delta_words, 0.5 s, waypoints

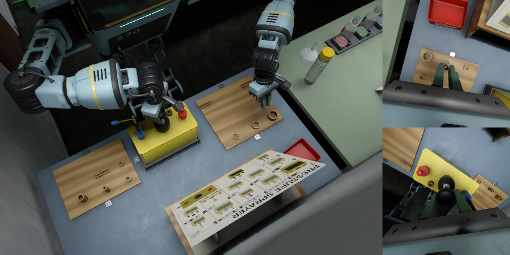R -110 845 424, 1 100 2, -28 2 -96, 40. L 280 960 520, 20 93 -30, -83 0 -56, 12. Base. Camera 1141, 0 92 40, 100 0 0

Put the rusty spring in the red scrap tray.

R up 2 tipleft 1 open 24 L up 1 close 3 B500500500
